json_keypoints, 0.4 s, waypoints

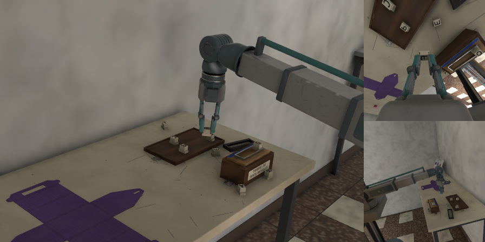R 772 -41 124, 1 0 -100, -76 -65 -1, 19. Base. Camera 19 989 659, 59 -71 -38, -75 -66 8
{"arm": {"points": [770.4, -41.5, 243.8, 786.4, -28.5, 124.0, 757.1, -53.5, 123.6]}, "base": [0.0, 0.0, 0.000]}

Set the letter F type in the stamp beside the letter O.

{"arm": {"points": [661.6, -107.6, 244.4, 678.5, -107.3, 124.5, 645.6, -108.6, 124.4]}}
